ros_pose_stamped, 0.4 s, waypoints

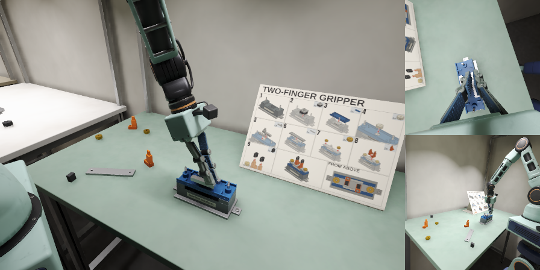R 435 -40 110, 13 -38 -92, -94 -33 0, 7. Base. Camera 123 -346 460, 60 65 -47, 74 -67 1
pose: {position: {x: 0.4347, y: -0.0400, z: 0.1103}, orientation: {x: 0.799, y: -0.566, z: 0.166, w: 0.118}}
gripper: {position: 0.0071}
base: {forward: 0.0000, left: 0.0000, turn_left: 0.000}

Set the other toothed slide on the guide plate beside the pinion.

pose: {position: {x: 0.4353, y: -0.0393, z: 0.0956}, orientation: {x: 0.797, y: -0.568, z: 0.168, w: 0.122}}
gripper: {position: 0.0003}
base: {forward: 0.0005, left: 0.0002, turn_left: 0.000}
